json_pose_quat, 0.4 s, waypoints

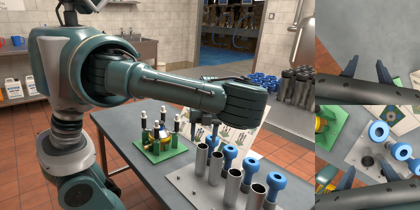R 383 -249 169, 0 0 -100, 77 -64 0, 65. L 369 330 134, 0 0 -100, 79 -62 0, 46. Base. Camera -132 -722 601, 50 76 -40, 84 -55 1
{"right": {"position": [0.383, -0.249, 0.169], "rotation": [0.002, 0.906, 0.424, -0.002], "gripper": 0.065}, "left": {"position": [0.369, 0.330, 0.134], "rotation": [0.001, 0.900, 0.436, -0.002], "gripper": 0.046}, "base": [0.000, 0.000, 0.000]}

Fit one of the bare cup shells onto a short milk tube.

{"right": {"position": [0.385, -0.250, 0.115], "rotation": [-0.001, 0.906, 0.424, 0.001], "gripper": 0.055}}
